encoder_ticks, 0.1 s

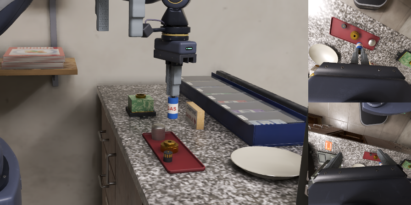R joints 6 -11 15 99 -17 94 8, 306 -268 309, 0 0 -100, 0 100 0, 110. L joints -36 60 -1 50 -16 82 40, 537 -100 145, 0 0 -100, 0 100 0, 7. Torso joints 524. Camera 10 -859 348, 51 82 -25, 85 -52 3
2115,1922,2217,3177,1855,3121,2138,110,1639,2730,2042,2621,1870,2979,2498,7,524

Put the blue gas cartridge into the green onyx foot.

2115,1921,2216,3178,1854,3121,2137,110,1691,2678,2034,2676,1863,2962,2445,0,524
